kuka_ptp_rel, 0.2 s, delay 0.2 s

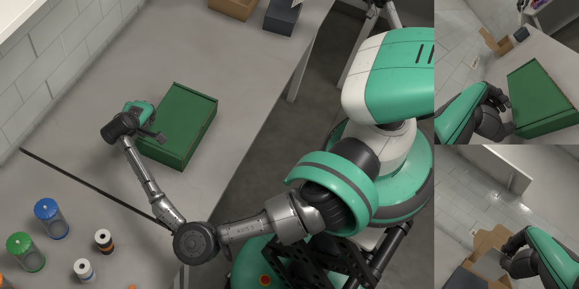R joints -3 41 41 81 121 -58 -77, 477 -549 194, 77 28 -58, 54 20 82, 0, tips 15 42 123, 24 53 125, 6 53 125, -10 42 56, -22 42 51. L joints 58 50 -44 82 99 -71 -51, 559 223 156, 6 -13 -99, -37 92 -15, 24, tips 15 -27 124, 21 -66 125, 4 -66 125, -12 -67 122, -27 -69 109. Torso joints 285. Base. Camera -1 741 1321, 27 -44 -85, -79 -61 6

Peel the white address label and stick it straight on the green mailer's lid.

R: PTP_REL {A1 -4.40, A2 -0.84, A3 -0.77, A4 6.57, A5 1.67, A6 5.53, A7 0.51}
R: GRIP(0.6)
L: PTP_REL {A1 0.12, A2 0.09, A3 0.09, A4 0.04, A5 0.10, A6 -0.13, A7 0.03}
SET_torso({t1 -1.4})
